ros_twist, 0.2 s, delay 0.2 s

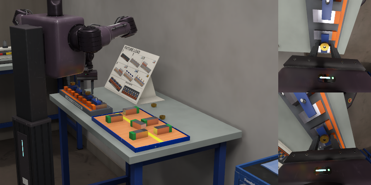R 323 112 64, 0 0 -100, -78 63 0, 39. L 392 333 64, 0 0 -100, -95 32 0, 39. Base. Camera -1169 -1711 744, 69 66 -28, 69 -72 0

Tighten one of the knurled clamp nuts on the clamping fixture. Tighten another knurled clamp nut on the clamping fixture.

right_twist: {linear: {x: 0.001, y: 0.002, z: 0.001}, angular: {x: 0.03, y: -0.02, z: 2.14}}
right_gripper: {position: 0.039}
left_twist: {linear: {x: -0.003, y: 0.004, z: -0.003}, angular: {x: 0.00, y: 0.01, z: 2.10}}
left_gripper: {position: 0.039}
cmd_vel: {linear: {x: 0.000, y: 0.000}, angular: {z: 0.00}}
